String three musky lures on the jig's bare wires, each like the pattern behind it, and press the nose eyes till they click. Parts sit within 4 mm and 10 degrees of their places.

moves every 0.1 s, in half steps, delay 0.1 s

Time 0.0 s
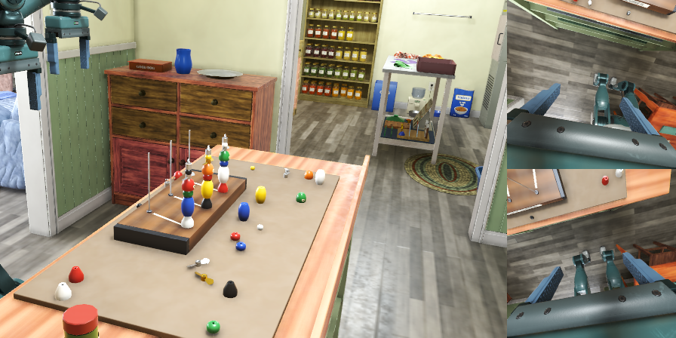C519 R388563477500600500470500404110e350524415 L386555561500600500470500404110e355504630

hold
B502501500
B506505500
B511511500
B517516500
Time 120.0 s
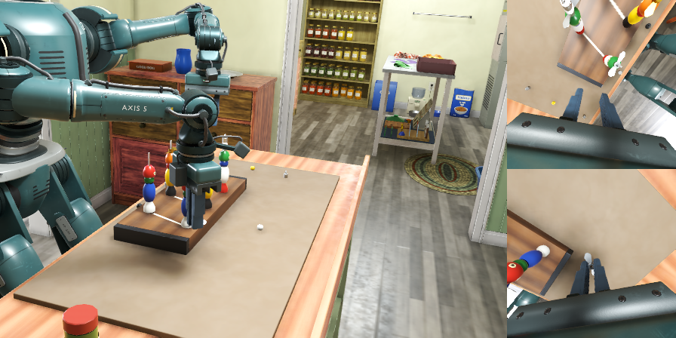C519 R477602455501600500554499416010e405541432 L473585566500600500400500503032e458523640

R452428542501472502500 L539524553502464499500
R447440554500470500500 L538526549500464500500
R446450563500470500500 L537526547500464500500e484506524
R443456568501470502500 L537528547500464500500
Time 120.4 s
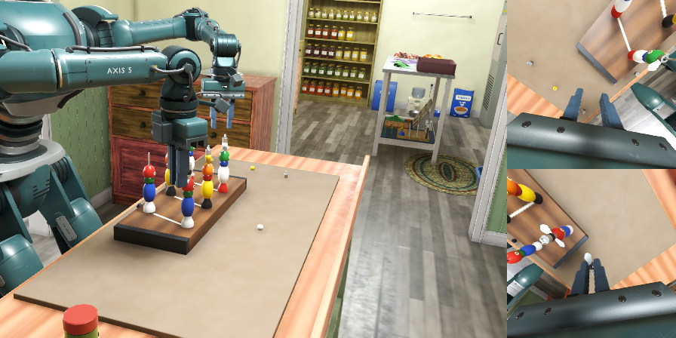C519 R467586464501600500570499429010e401534429 L482590578500600501403500475032e454527647

R445462571501470502500 L539530546500464500500
R448468577501472502500e509480508 L541534546502462499500
R455480585501474502500e519478515 L541538546502462499500
R462492587500478500500e530488522 L542542548500464500500
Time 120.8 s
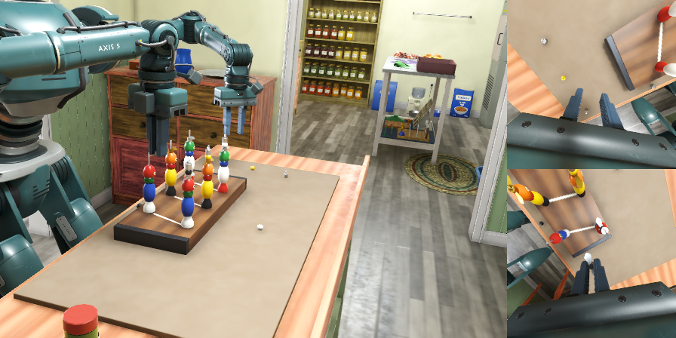C519 R455577479500600500584500446010e400530429 L490597588500600501414500449032e452529651

R470506578502486499500e533500525 L546550549500464500500
R480518563502492501500e530506524 L548556546500466500500
R489526539 L539562538500472500500
R495524518500498500500 L529562527500480500500
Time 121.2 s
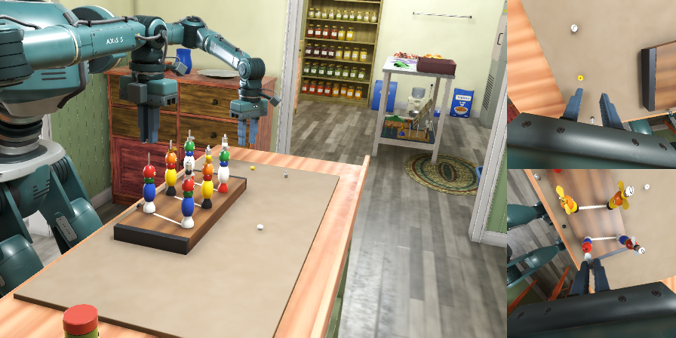C519 R448578496500600500590500457010e407529434 L500608598499600501431500427032e452533652

R500514506 L517550514501488498500
L506534506
L501516502
L500504500
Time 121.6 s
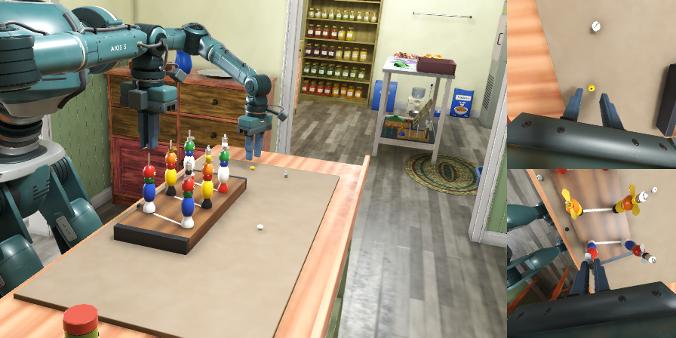C519 R448581499500600500591500458010e408530435 L504619602499600501439501421032e453537650

hold
hold
R500502500
R500506500
R500508500
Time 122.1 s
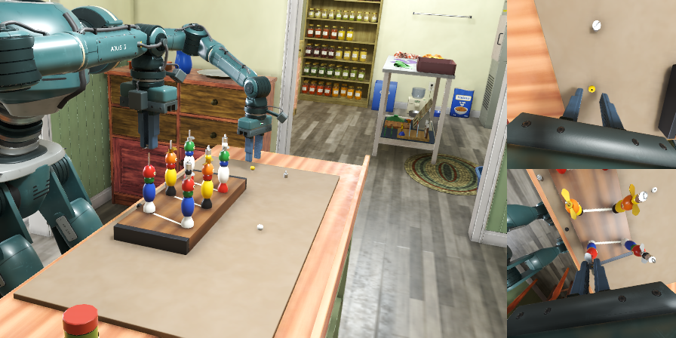C519 R448581499500600500591500458010e408531435 L504620602500600501439501421032e453538650

R500508500
R500510500
R500510500
R500508500
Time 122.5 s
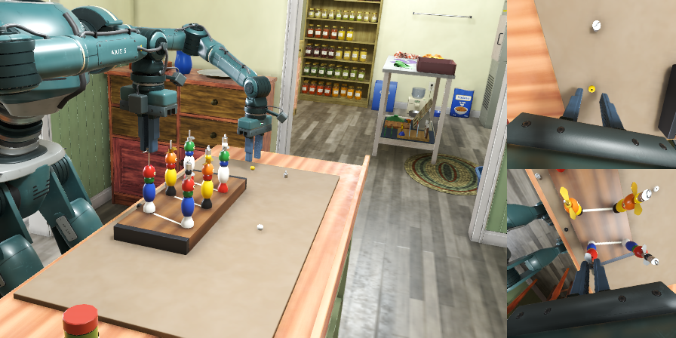C519 R448584498500600500591500458010e408532435 L504620602500600501439501421032e453538650

R500508500
R500506500
hold
hold
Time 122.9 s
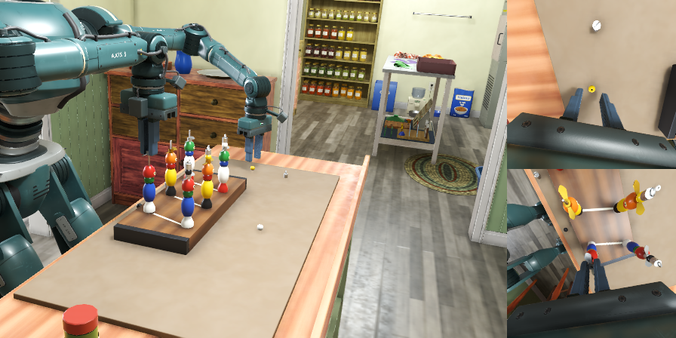C519 R448585499500600500591500458010e408532435 L504620602500600501439501421032e453538650

R500512500 L500508500
R500524500 L500518500
R500528500 L499524498
R500522500500500500519 L501526498
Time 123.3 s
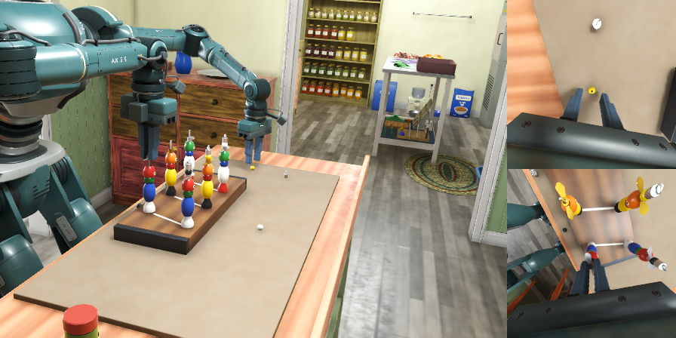C519 R448588498500600500591500458010e408534435 L504622602499600501439501421032e453538650

R500512500 L502524499
L501518502
R498502501 L500512500
L500508500
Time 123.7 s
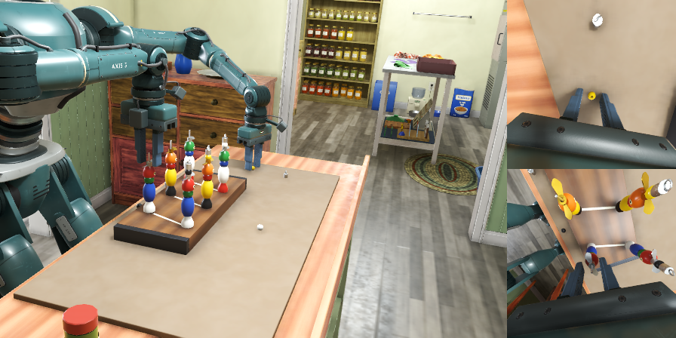C519 R448591499500600500591500458029e409535435 L504627602499600501439501421032e454540648

hold
hold
L500500500498500501468
hold
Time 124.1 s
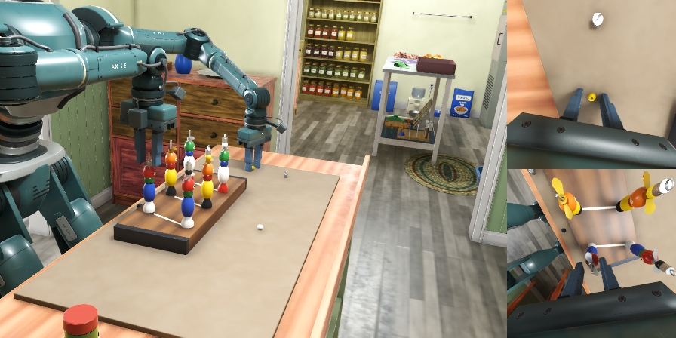C519 R448591499500600500591500458029e408535435 L504627602499600501439500421032e454541648

hold
hold
hold
hold
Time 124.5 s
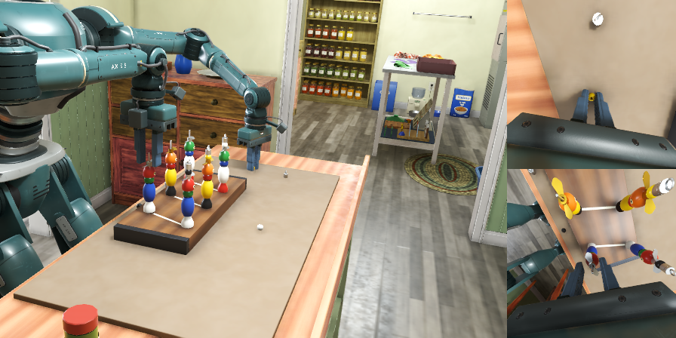C519 R448591499500600500591500458029e408535435 L504627602499600500439500421012e454541648

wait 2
R504480499 L496480493502500499500e502484499
R512460498 L491460484
R537446499502502499500 L478446461
R566444498504506499500 L466440437
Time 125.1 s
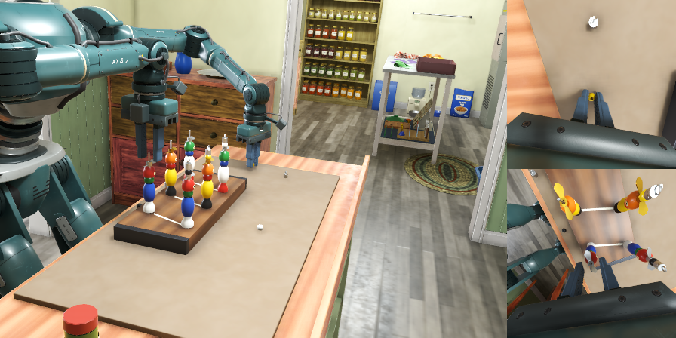C519 R450585498500600500590500457029e410532436 L503622599500600501439501421012e454537649

R587458496504512499500e528476529 L460440424
R597474495505516496500 L455446422
R601484496508520493500 L454448420
R603492495508522493500 L454448420
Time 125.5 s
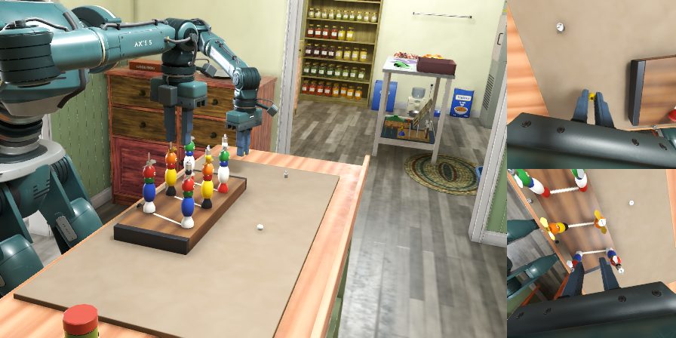C519 R466577498501600503587500450029e415529441 L495610585500600501439501421012e456533646

R604510497508524493500 L456448419e522472456
R601530500510526491500 L456446419e520468456
R589550504509526489500 L455444422e520472450
R580566507507526489500 L454444420e519470446
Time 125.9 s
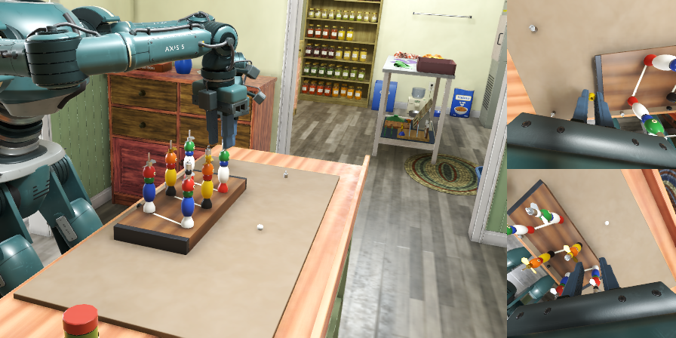C519 R488579497507599510577501436029e422532451 L485599568500600502439501421012e460528637

R566582509508526491500 L454448420e517468440
R557590510507524489500 L455450422e515472439
R549596510505522490500 L451452421e512472436
R541596512504518493500 L446456420e509472433
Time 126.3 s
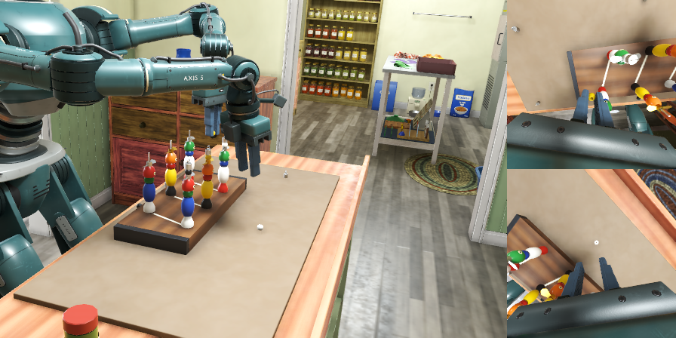C519 R503595499516598513563500423029e427541459 L475587551500600502439502421012e464521624

R532586509504514493500 L442466420e506474425
R523574506503508495500 L438476421e504482425
R511556503501504498500 L441488430e500486433
R506538505 L450504446
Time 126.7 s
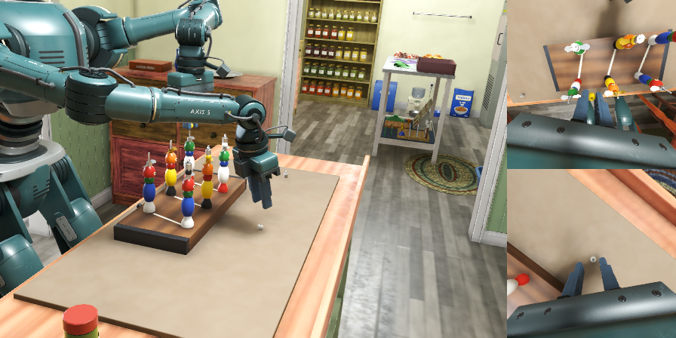C519 R511613501521597514555500416029e429550467 L463579533501600502439502421012e466515608

R502518501 L468514464498500501500
L484520482
L494514495
hold
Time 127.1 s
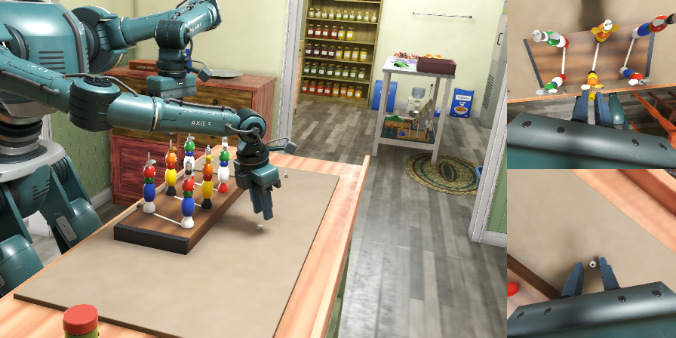C519 R511618501522597514554500416029e430553469 L455581525500600501439501421012e466516598

L500500500
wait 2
L500504500
L500508500
L500510500
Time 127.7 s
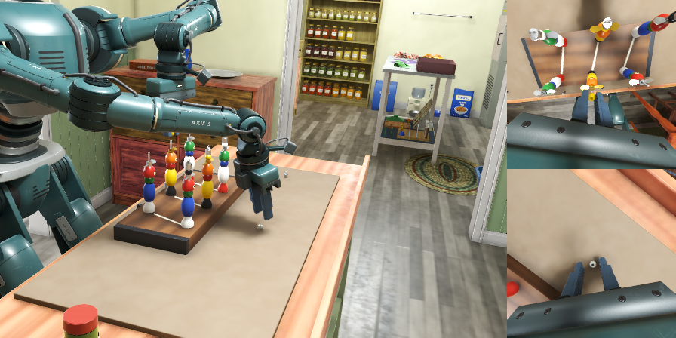C519 R511618501522597514554500416029e430553469 L455582525500600501439501421012e466516598

L500510500
L500510500
L500508500
L500508500
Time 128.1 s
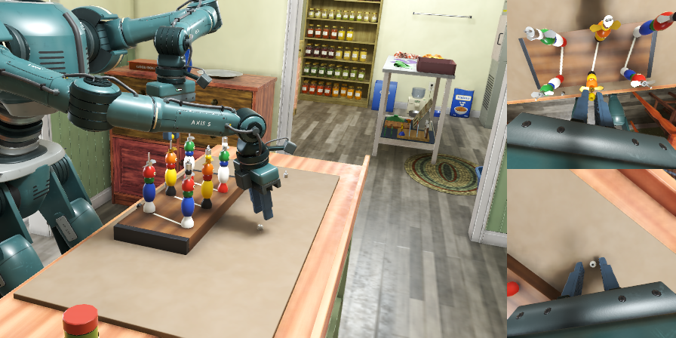C519 R511618501522597514554500416029e430553469 L455584525500600501439501421012e466517598

L500510500
hold
hold
hold
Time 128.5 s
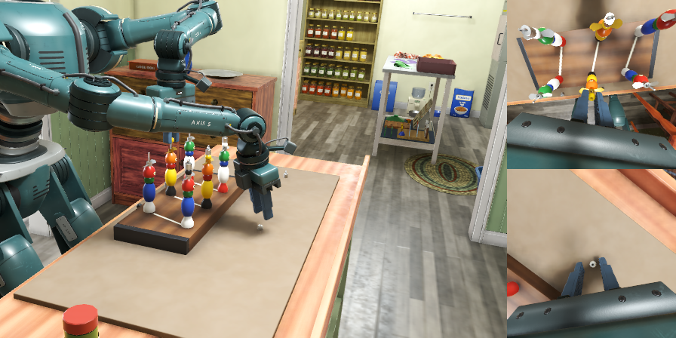C519 R511618501522597514554500416029e430553469 L455586525500600501439501421012e466518598

R500508500 L500506500
R500518500 L500514500
R500524500 L500516500
R500526500 L500512500500500500519
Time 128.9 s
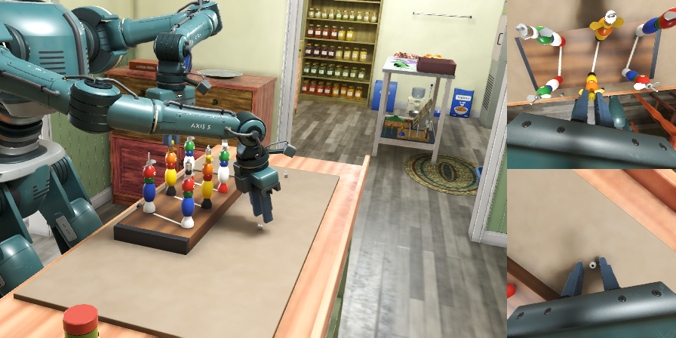C519 R511620501522597514555500416029e430554469 L455588525500600501439501421012e467519598

R500524500 L500508500
R500518500
R500512500
hold
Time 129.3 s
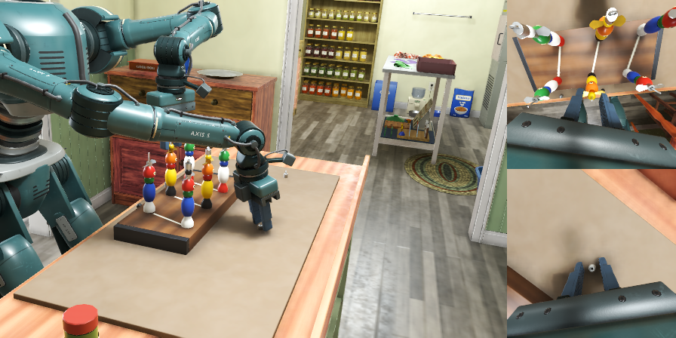C519 R512625501522597514554500416029e429556471 L455589525500600501439501421031e467520597

R500502500
R500502500500500500471
hold
hold
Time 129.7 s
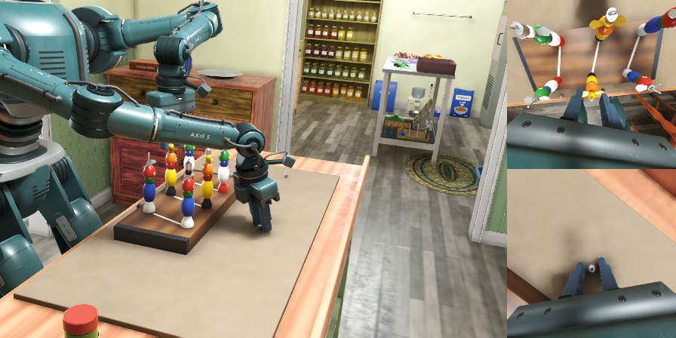C519 R511626501522597514554500416022e429557471 L455589525500600501439501421031e467520597

hold
hold
hold
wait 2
R497480503 L498482507
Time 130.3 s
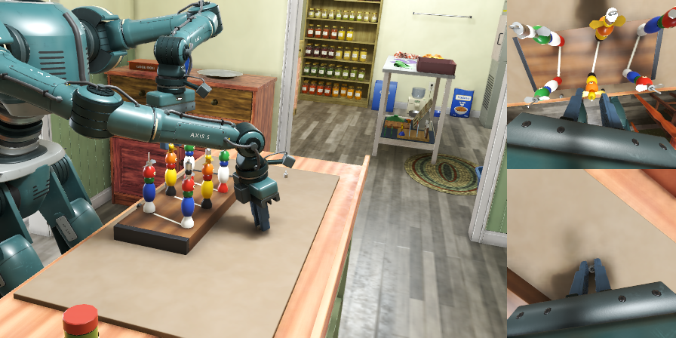C519 R511626501522597514554500416012e429557471 L455589525500600501439501421031e467520598

R490456507e499474475 L498462520
R480430517e495456462 L494448548
R470414526 L492448576e489468579
R462406533498500501500 L498468595e486482596
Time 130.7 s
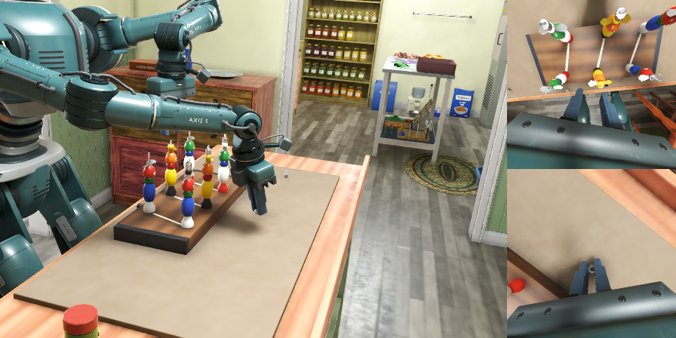C519 R508614504522596514554499416012e429552466 L454581532501600501439501421031e466516603

R459408536 L506494601e484502603
R457412538 L513518603e480518605
R456412541 L518532599
R453414544 L521542596
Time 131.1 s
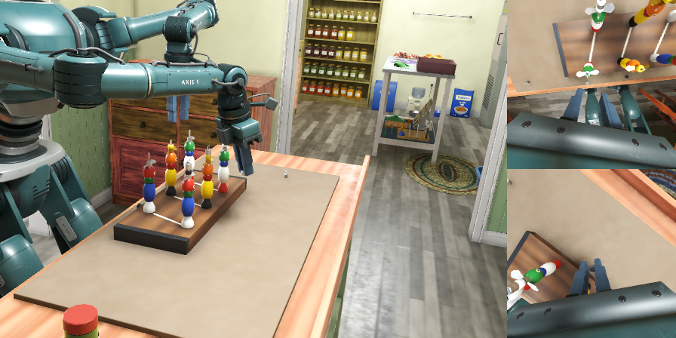C519 R499594512523597513554499416012e427541460 L456581554501600500439501421031e462515626

R450422549 L522546594
R446430554 L522548592
R440440562 L522550592
R436458570 L524550591e446532575
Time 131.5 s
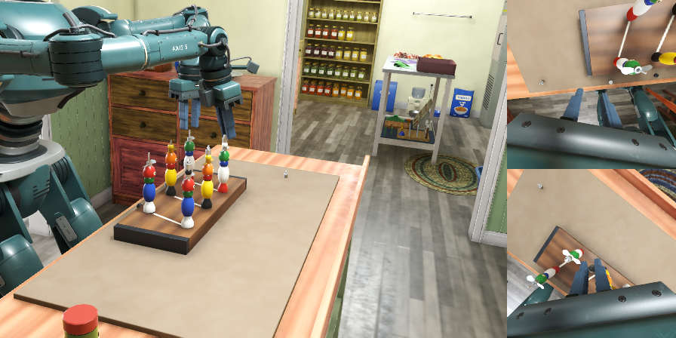C519 R488578523523597513554499416012e427532459 L460591574500600500439500421031e454524646

R434478577 L524550591e441528568
R432494579e511484528 L526548590e439528559
R434506579e514490538 L524548591
R444518570e514498538 L524550591
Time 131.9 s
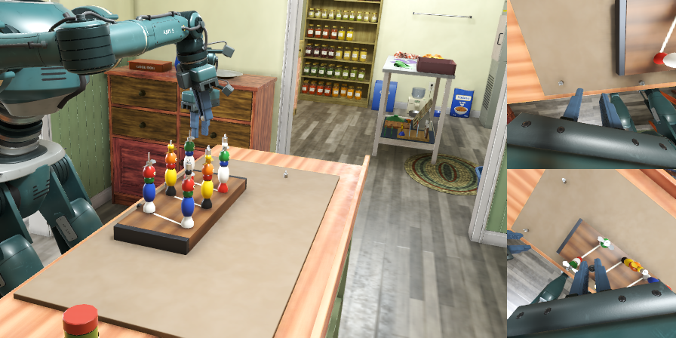C519 R473574540522597513554499416012e429527464 L466602594500600501439501421031e441531662

R459526557 L523552587
R477528534 L517554570
R490528514 L513554548
R497518503 L508546527
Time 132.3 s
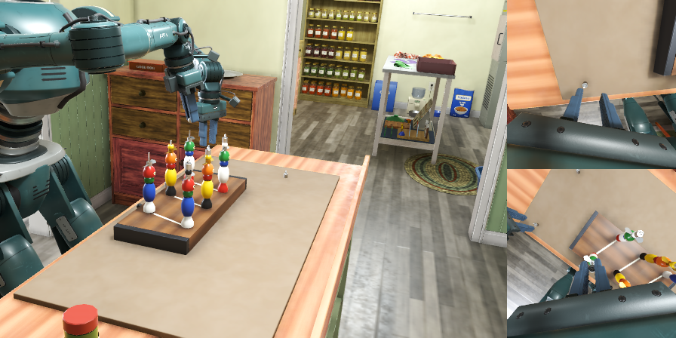C519 R465579550522597513554499416012e431528471 L470613611500600501439500421031e430537670

L504532511
L501516502
hold
hold
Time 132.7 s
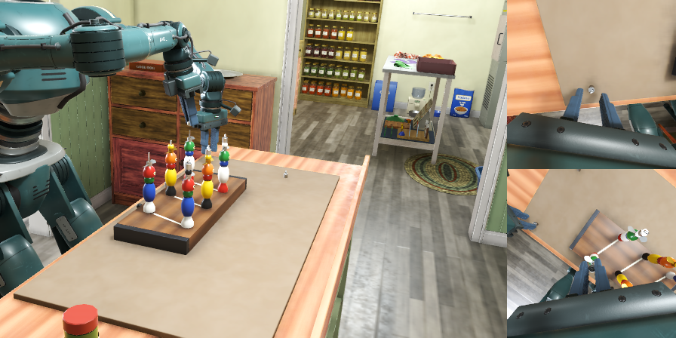C519 R465580551522597513554499416012e432529471 L470619614500600501439501421031e429538671

hold
R500504500 L500500500
R500508500
R500512500
R500512500
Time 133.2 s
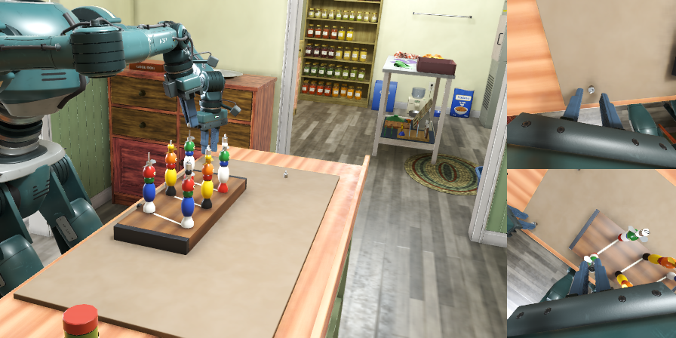C519 R465582550522597513554499416012e432529471 L470619614500600501439501421031e429538671

R500510500
R500510500
R500512500
R500512500
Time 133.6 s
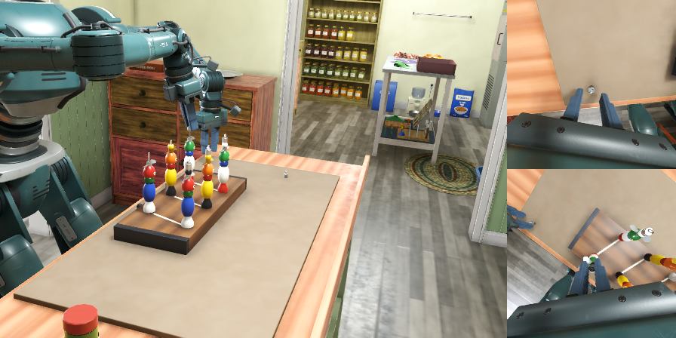C519 R465584550522597513554499416012e432531471 L470619614500600501439501421031e429538671

R500510500
R500510500
R500510500
R500510500
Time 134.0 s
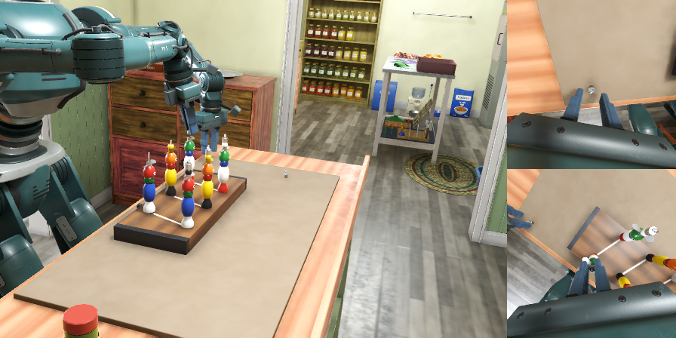C519 R465586550522597513554499416012e432532471 L470619614500600501439501421031e429538671

R500508500
hold
hold
hold
R500498500500500500519
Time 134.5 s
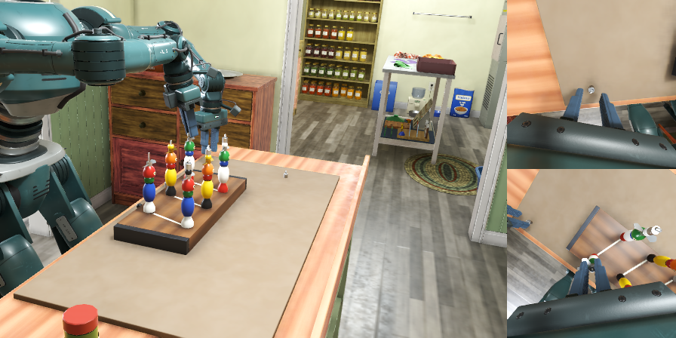C519 R465588550522597513554499416012e432533471 L470619614500600501439501421031e429538671

hold
hold
hold
hold
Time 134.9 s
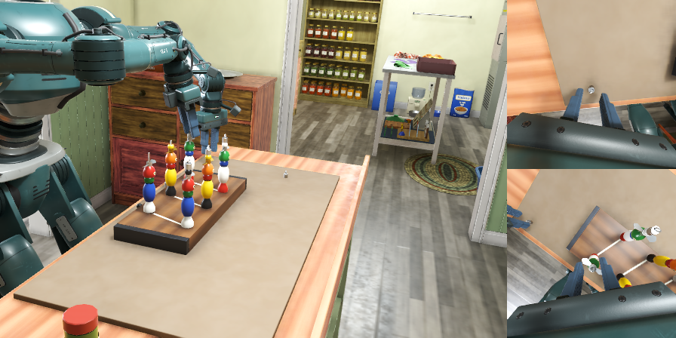C519 R465588550522597513554499416031e432533471 L470619614500600501439501421031e429538671

hold
R495492497
R489474491501504502500
R467468475499510504500
R436480455496518507500e484476461
